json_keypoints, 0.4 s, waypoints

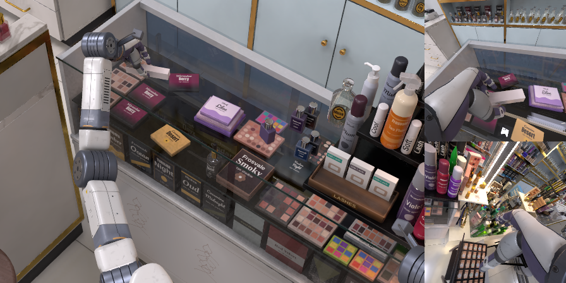R 583 -139 250, 0 0 -100, 100 0 0, 96, tips 15 -12 123, 21 106 124, 4 106 125, -13 107 122, -28 104 102. L 301 863 5, 46 -20 -87, -35 -94 4, 28, tips 15 -17 124, 15 -76 125, 7 -44 74, -10 -40 66, -21 -39 59. Base. Camera -36 -516 1350, 24 60 -76, 94 -33 4
{"right": {"points": [582.8, -139.5, 370.0, 524.8, -139.5, 250.0, 640.8, -139.5, 250.0], "thumb": [14.9, -12.0, 123.1], "index": [21.1, 105.6, 124.2], "middle": [3.9, 106.3, 125.3], "ring": [-12.5, 106.7, 121.6], "little": [-28.1, 104.4, 102.2]}, "left": {"points": [246.3, 887.8, 108.7, 292.7, 841.1, 5.6, 309.2, 885.9, 3.8], "thumb": [14.8, -17.1, 124.0], "index": [14.8, -76.1, 125.4], "middle": [6.5, -43.6, 73.6], "ring": [-10.0, -40.0, 66.0], "little": [-21.5, -39.2, 59.1]}, "base": [0.0, 0.0, 0.000]}

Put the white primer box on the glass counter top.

{"left": {"points": [243.0, 878.3, 148.7, 289.4, 831.6, 45.6, 305.9, 876.4, 43.8], "thumb": [14.7, -17.0, 124.0], "index": [14.7, -76.0, 125.5], "middle": [6.6, -43.6, 73.7], "ring": [-10.1, -40.1, 65.7], "little": [-21.2, -39.3, 59.1]}, "base": [0.1, 0.0, -0.001]}
